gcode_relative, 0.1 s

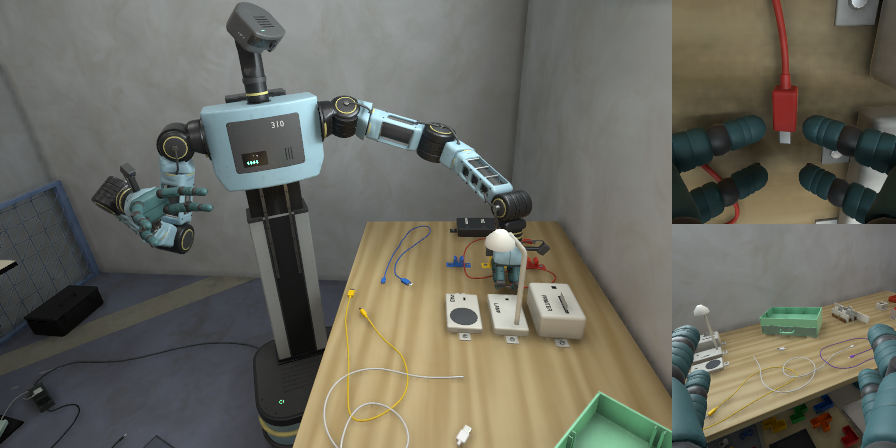R 461 -206 341, 73 68 -6, 67 -73 -11, 112, tips 19 -66 131, 19 66 131, -19 66 131, -19 -66 131. L 499 501 2, 8 -5 -100, 88 -47 9, 20, tips 19 18 109, 19 -18 109, -19 -18 109, -19 18 109. Base. Camera 1203 -48 617, -89 17 -43, 24 96 -11

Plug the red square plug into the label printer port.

T2 G91 G1 X0.8 Y0.6 Z-2.0 A0.0 B0.0 C0.0 S19.7
